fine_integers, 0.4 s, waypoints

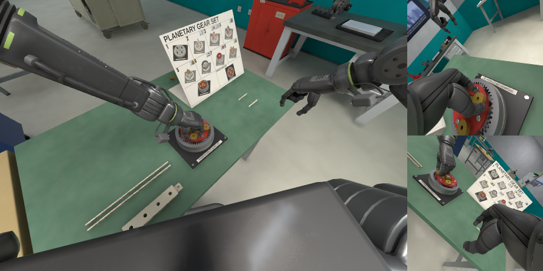R 351 -341 182, 1 0 -100, 82 58 1, 25, tips 12 13 105, 12 66 106, 5 36 62, -9 33 55, -18 33 50. L 379 -42 83, 1 -1 -100, -11 99 -1, 13, tips 13 -19 105, 14 -51 105, 5 -37 55, -8 -33 49, -18 -33 44. Base. Head -13 57. Camera 120 -17 482, 53 -12 -84, -22 -98 0
35072,-34093,18163,14437,27824,58,2503,1247,1337,10460,1241,6582,10571,505,3619,6206,-866,3349,5526,-1813,3287,5016,37898,-4179,8287,-1700,31268,-122,1265,1281,-1855,10459,1423,-5102,10511,509,-3657,5460,-800,-3349,4882,-1787,-3320,4379,0,0,0,-2182,9933

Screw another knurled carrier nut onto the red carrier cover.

35191,-34086,18154,14439,27830,60,2513,1259,1341,10460,1237,6592,10572,476,3681,6171,-872,3349,5525,-1790,3288,5028,37761,-4047,8244,12094,28980,-97,0,1290,-3511,10052,1529,-3966,10105,511,-3762,5279,-802,-3433,4827,-1777,-3402,4322,7,-2,-2,-2155,9924
